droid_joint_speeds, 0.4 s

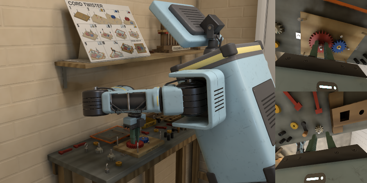R joints 111 68 -99 130 -97 83 -118, 371 -298 69, 0 -1 -100, 0 -100 1, 31. L joints 108 28 -98 110 82 -82 82, 425 84 44, 0 0 -100, -1 -100 0, 19. Torso joints 437. Base. Camera -363 1039 540, 61 -76 -21, -78 -63 -1

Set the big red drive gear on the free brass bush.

[-0.01, 0.00, -0.01, 0.01, -0.01, 0.00, 0.01, 0.72, 0.05, 0.02, 0.02, 0.05, 0.04, -0.04, 0.03, 0.71, 0.003, 0.000, 0.000, 0.000]
